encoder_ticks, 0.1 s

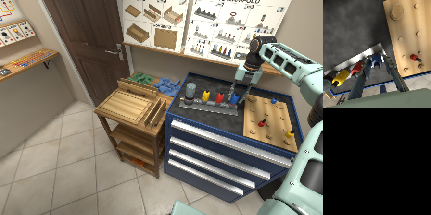R joints 26 69 76 59 -65 89 -148, 669 26 96, 0 0 -100, -3 -100 0, 42. Torso joints 431. Base. Camera -7 167 608, 63 28 -72, 40 -92 0
2347,2834,2909,2719,1307,3062,360,42,431,0,0,2048

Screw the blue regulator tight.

2348,2833,2909,2720,1308,3062,361,25,431,0,0,2048
